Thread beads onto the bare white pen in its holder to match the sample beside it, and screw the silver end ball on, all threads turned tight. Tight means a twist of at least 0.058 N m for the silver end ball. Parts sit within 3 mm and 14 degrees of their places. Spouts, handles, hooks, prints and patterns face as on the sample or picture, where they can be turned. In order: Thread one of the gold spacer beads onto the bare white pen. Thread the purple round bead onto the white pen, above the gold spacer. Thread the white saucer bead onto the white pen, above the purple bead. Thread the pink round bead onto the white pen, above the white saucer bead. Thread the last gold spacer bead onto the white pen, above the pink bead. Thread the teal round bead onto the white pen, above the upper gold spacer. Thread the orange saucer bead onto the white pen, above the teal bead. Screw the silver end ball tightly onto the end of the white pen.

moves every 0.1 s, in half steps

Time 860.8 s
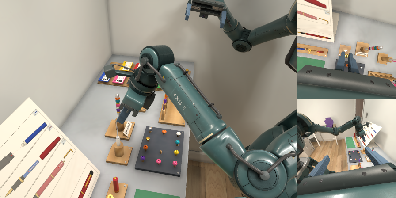C537 R547565444477527406403485519110e611605501 L480607371457590510522500597011e548591314

L494502502
L488502504
L484502505
L482502503
L485506504
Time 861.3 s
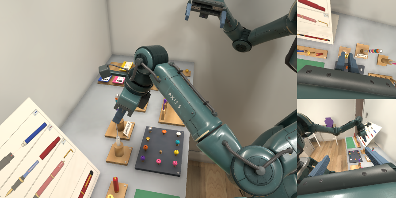C537 R547565444477527406403485519110e611605501 L476608371457590510522500597011e547590316

L491510504
L497512502
L500514500
L500524500
L500536500
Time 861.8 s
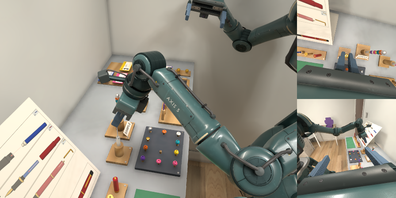C537 R547565444477527406403485519110e611605501 L476613372457590510522500597011e547591316

L500552500
L500560500
L500556500
L500542500
L500526500
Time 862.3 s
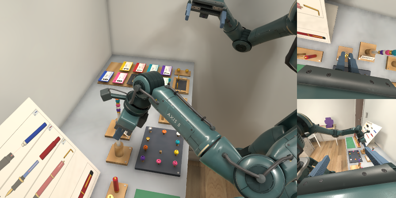C537 R547565444477527406403485519110e611605501 L475626372457590510522500597011e550596315

L500512500500500500517
hold
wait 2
L500500500
hold
hold
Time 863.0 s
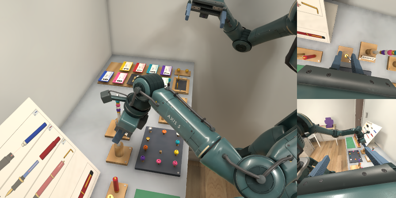C537 R547565444477527406403485519110e611605501 L475627372457590510522500597028e551597315

L513498498
L530498493
L553506480500500503500e531518462
L568518471
L568538471502498503500
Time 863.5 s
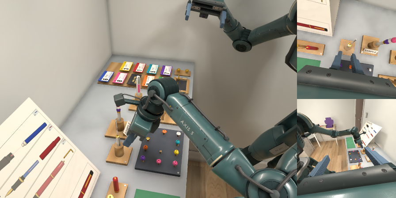C537 R547565444477527406403485519110e611605501 L485628369456589510522500597028e557600308

L555548474502498503500
L537546482
L518534491
L508518497500500500500
L502506499
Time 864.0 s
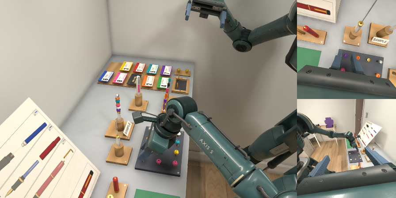C537 R547565444477527406403485519110e611605501 L494638365454588510522500598028e564603300

hold
hold
L500508500
L500516500
L500520500
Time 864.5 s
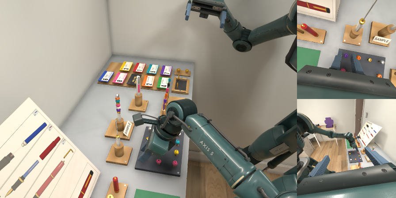C537 R547565444477527406403485519110e611605501 L494640365454588510521500598028e565603300

L500518500
L500516500
L500512500
hold
L500502500
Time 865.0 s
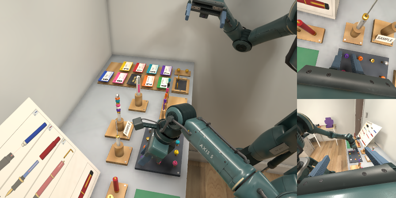C537 R547565444477527406403485519110e611605501 L494643364454588510521500598028e566604300

L500502500500500500472
hold
hold
hold
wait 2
L500492500
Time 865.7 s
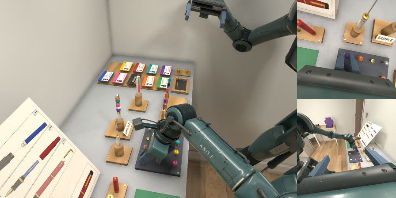C537 R547565444477527406403485519110e611605501 L494643364454588510521500598014e566604300

L500478500
L496456501
L492438503
L486418508
L477406512e462476526
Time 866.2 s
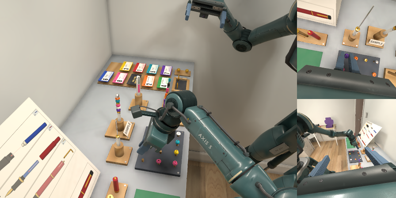C537 R547565444477527406403485519110e611605501 L493631365454588510521500598014e562600301

L469402518500502500500e456474535
L463408520
L454426519
L453448518
L459472516
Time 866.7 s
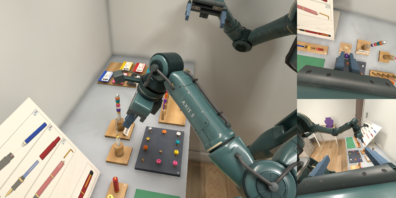C537 R547565444477527406403485519110e611605501 L483609370455589511522500597014e550593311

L469488508
L482498503
hold
hold
hold
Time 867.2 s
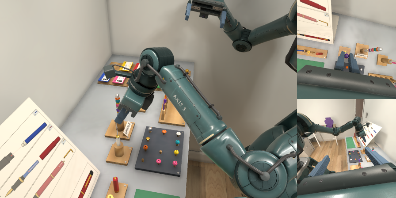C537 R547565444477527406403485519110e611605501 L478608371454588511522500597014e548591314

L490502503
L482502506
L485502506
L492502503
L497506500
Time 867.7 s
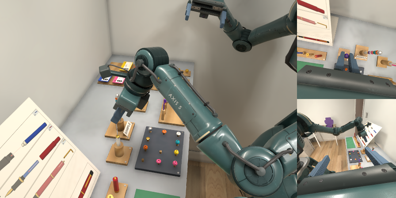C537 R547565444477527406403485519110e611605501 L475608372454588511522500597014e547590316

L500512500
L500524500
L500534500
L500548500
L500556500
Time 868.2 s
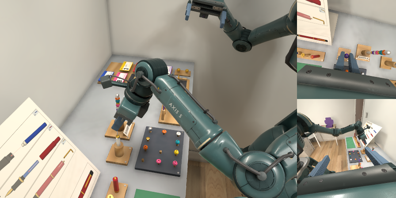C537 R547565444477527406403485519110e611605501 L475617372455588511522500597014e549593315

L500550500
L500538500
L500524500
L502512499500502500514
L500504500
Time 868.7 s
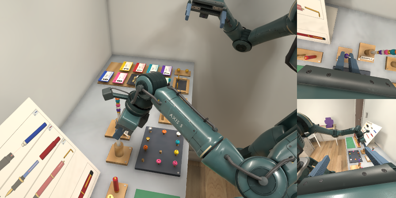C537 R547565444477527406403485519110e611605501 L475625372454588511523500597014e551597314

hold
hold
hold
hold
hold
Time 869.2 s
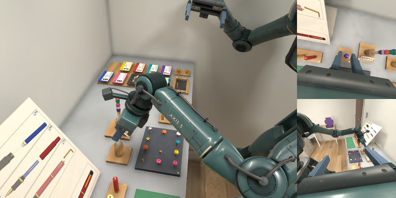C537 R547565444477527406403485519110e611605501 L475625372454588511523500597028e551597314

hold
hold
hold
L513498498
L529498496
L553500498500502500500
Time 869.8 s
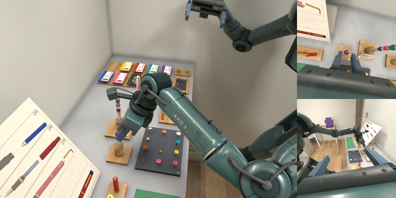C537 R547565444477527406403485519110e611605501 L479624372454588511523500597028e552597312

L575504506499504498500
L588512524499508498500e527524482
L594520542500512497500e525530496
L594524549499514496500
L594524549498514497500
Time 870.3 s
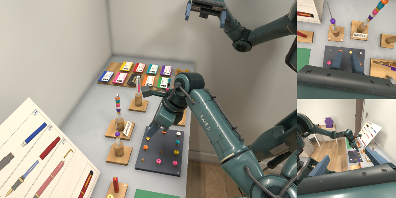C537 R547565444477527406403485519110e611605501 L503628380457589515532500595028e559603309

L593524548498514497500
L589524546500512497500
L576528538500508497500
L560532530500506497500
L540528520
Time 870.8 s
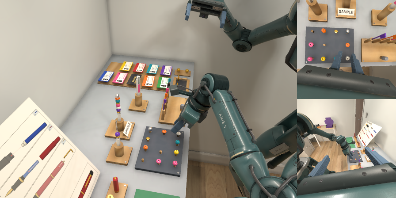C537 R547565444477527406403485519110e611605501 L523636390460590518540500592028e563609311

L526522511
L514514505
hold
hold
hold
L499508498
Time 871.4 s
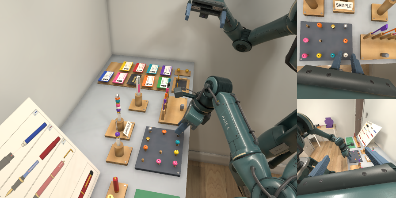C537 R547565444477527406403485519110e611605501 L525638391460590518540500592028e564611312

L499518498
L499524498
L499524498
L500518500
L500514500
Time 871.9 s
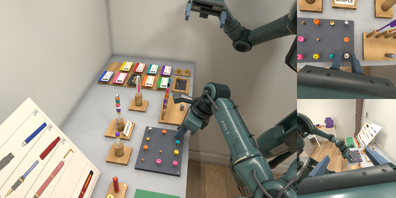C537 R547565444477527406403485519110e611605501 L525643391460590518540500592028e566612311

hold
hold
hold
L500500500500500500472
hold
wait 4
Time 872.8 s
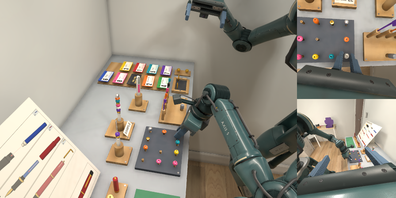C537 R547565444477527406403485519110e611605501 L525644391460590518540500592017e566612311

hold
hold
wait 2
L500492500
L499478498
L492458496e489494506
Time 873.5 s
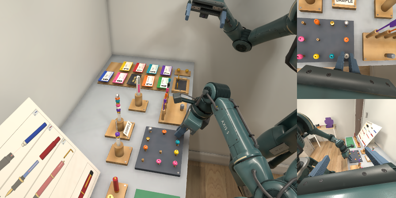C537 R547565444477527406403485519110e611605501 L525642391460590518540500592015e565611311

L481442492500498500500
L460434480500494500500
L436434465500490500500
L422440456500490500500
L418444454498490501500
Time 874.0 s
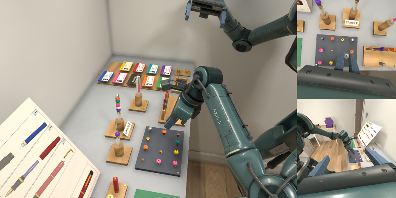C537 R547565444477527406403485519110e611605501 L513626384459590516535499594015e559605310

L416446455498488501500
L416446455500488500500
L415448456500488500500
L416450461500490500500
L422462473500492500500
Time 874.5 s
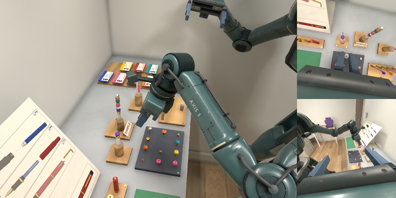C537 R547565444477527406403485519110e611605501 L491612373458590511525500597015e552594310

L432476486
L449490496500498503500e485490524
L466496501
L482500503
hold
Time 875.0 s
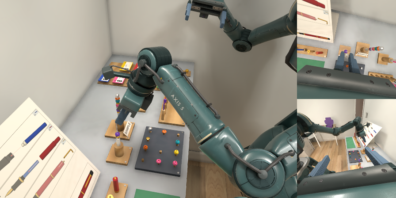C537 R547565444477527406403485519110e611605501 L478609371457590510523500597015e548591315

hold
hold
L491502502
L482502503
L484502505
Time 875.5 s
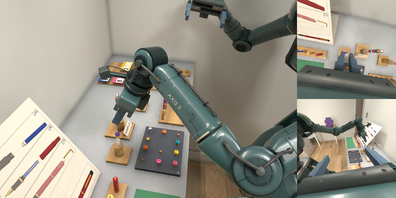C537 R547565444477527406403485519110e611605501 L476609372457590510523500597015e547591316

L492502503
L497506500
L500510500
L500520500
L500526500
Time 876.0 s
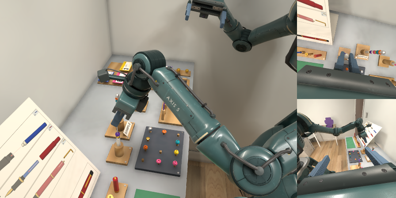C537 R547565444477527406403485519110e611605501 L475612372457590510523500597015e547591317

L500538500
L500544500
L500540500
L500528500
L500518500
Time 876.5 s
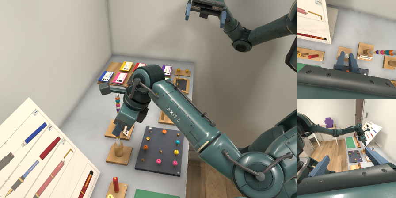C537 R547565444477527406403485519110e611605501 L475621372457590510523500597015e550595316

L500512500500500500513
hold
hold
hold
hold
hold
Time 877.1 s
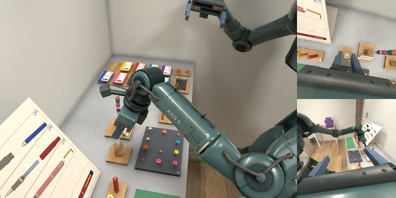C537 R547565444477527406403485519110e611605501 L475622372457590510523500597028e550595316

L510498497
L522498493
L543498488
L561502484
L577514480
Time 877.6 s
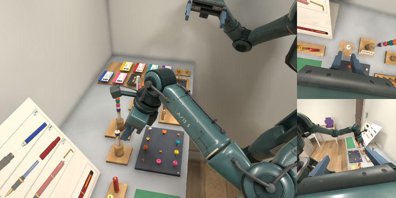C537 R547565444477527406403485519110e611605501 L484622370457590510523500597028e554597310

L584526475500498497500
L588532474e550520447
L588532474e552516449
L584534475e550510450
L576534475500498497500
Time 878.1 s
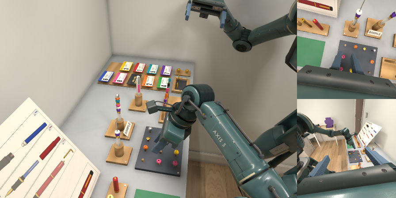C537 R547565444477527406403485519110e611605501 L506630363458590510522500598028e567601295

L563534480
L549534486499500498500
L536530491
L521522494
L509512498
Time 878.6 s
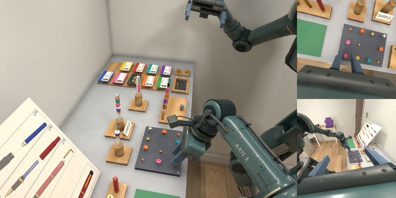C537 R547565444477527406403485519110e611605501 L518638360458590509521500598028e575601288

hold
L500500500
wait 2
L500508500
L499516498
L499520498
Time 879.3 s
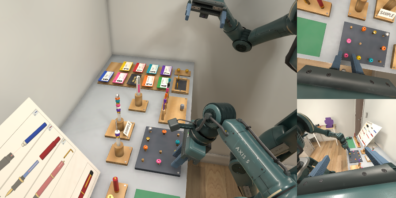C537 R547565444477527406403485519110e611605501 L518640359459591509521500598028e575601288

L500518500
L500516500
L500512500
hold
L500502500
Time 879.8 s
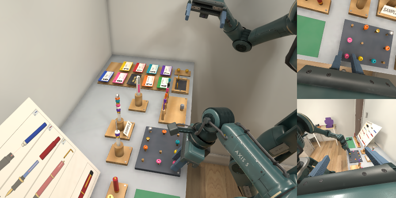C537 R547565444477527406403485519110e611605501 L518643359459591509521500598028e576602288

L500500500500500500472
hold
L500502500
L500502500
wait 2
L500492500
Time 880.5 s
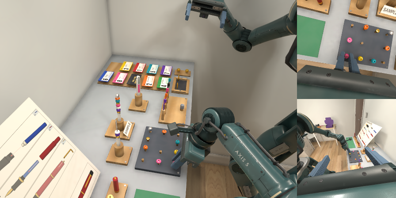C537 R547565444477527406403485519110e611605501 L518643359458591509521500598014e576602288

L500482500
L496464501
L488450504
L469436508
L449430516e456496535
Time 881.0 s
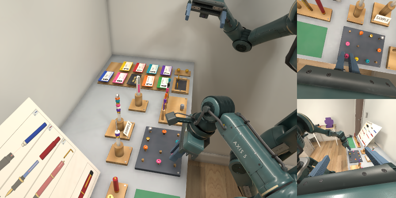C537 R547565444477527406403485519110e611605501 L516633360459591509521500598014e572600290

L433432520
L425438524500502500500
L424440525
L425440524
L425446524
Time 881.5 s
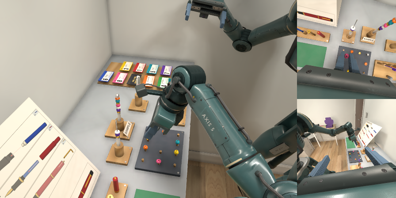C537 R547565444477527406403485519110e611605501 L497616366459591510522500597014e557596303

L427452522
L432466519
L441478514
L456490511
L470498507
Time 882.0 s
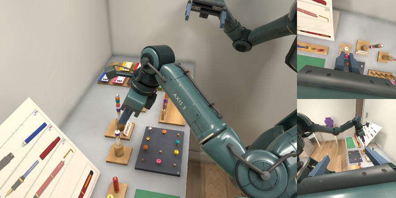C537 R547565444477527406403485519110e611605501 L480608371459591510522500598014e548590314

L486500505
L496500501
hold
hold
hold
L490500503
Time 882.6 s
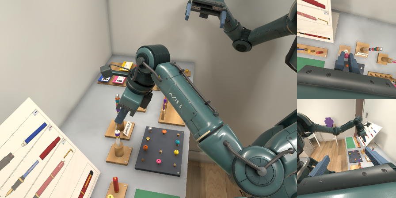C537 R547565444477527406403485519110e611605501 L478608371459591510522500597014e547590315

L482502506
L484502505
L491502504
L496506501
L500512500
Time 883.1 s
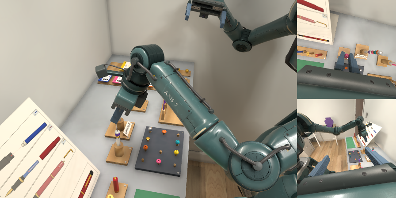C537 R547565444477527406403485519110e611605501 L475609372459591510522500597014e546589317

L502526499
L500538500
L499544498
L500542500
L500528500
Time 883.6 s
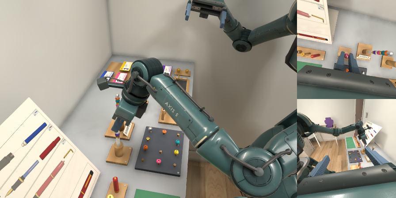C537 R547565444477527406403485519110e611605501 L475618372459591510522500598014e548593316

L500514500500502500514
hold
hold
hold
hold
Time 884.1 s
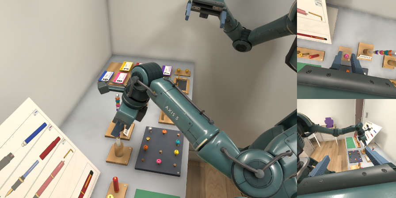C537 R547565444477527406403485519110e611605501 L475620372459591510523500597028e549593316

hold
hold
hold
L513498498e506510495
L528498497
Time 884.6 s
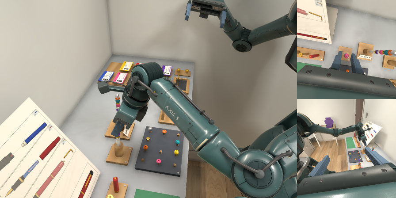C537 R547565444477527406403485519110e611605501 L476619372459591510523500597028e549594316

L551510504501502502500
L566524518502504503500
L569544538501508504500
L562558556501512504500
L552562556501510504500
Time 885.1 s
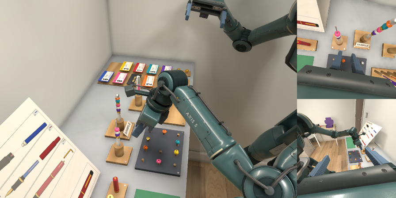C537 R547565444477527406403485519110e611605501 L491628379457589513528500596028e555601312

L542556543501508504500
L529544526
L518532514
L508516507
hold
